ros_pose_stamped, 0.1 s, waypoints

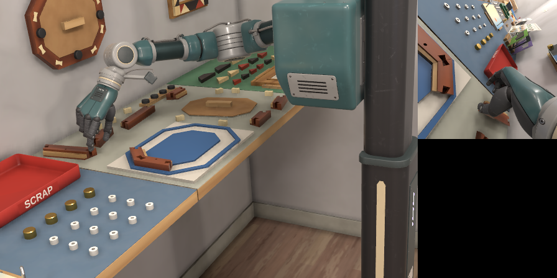R 578 173 55, 23 4 -97, -11 99 1, 32, tips 15 14 124, 15 79 125, 6 43 74, -10 41 66, -22 39 60. Base. Camera -379 1159 577, 50 -78 -38, -86 -50 -9
pose: {position: {x: 0.5783, y: 0.1728, z: 0.0551}, orientation: {x: -0.053, y: 0.992, z: 0.012, w: 0.118}}
gripper: {position: 0.0318}
thumb: {thumb_x: 0.0146, thumb_y: 0.0143, thumb_z: 0.1244}
index: {index_x: 0.0150, index_y: 0.0791, index_z: 0.1254}
middle: {middle_x: 0.0065, middle_y: 0.0431, middle_z: 0.0743}
ring: {ring_x: -0.0101, ring_y: 0.0407, ring_z: 0.0656}
little: {little_x: -0.0216, little_y: 0.0392, little_z: 0.0596}
base: {forward: 0.0000, left: 0.0000, turn_left: 0.000}

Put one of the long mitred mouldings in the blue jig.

pose: {position: {x: 0.6813, y: 0.1752, z: 0.0501}, orientation: {x: -0.066, y: 0.983, z: 0.006, w: 0.169}}
gripper: {position: 0.0313}
thumb: {thumb_x: 0.0149, thumb_y: 0.0141, thumb_z: 0.1236}
index: {index_x: 0.0150, index_y: 0.0790, index_z: 0.1254}
middle: {middle_x: 0.0065, middle_y: 0.0431, middle_z: 0.0745}
little: {little_x: -0.0209, little_y: 0.0393, little_z: 0.0591}
base: {forward: -0.0001, left: -0.0001, turn_left: 0.000}
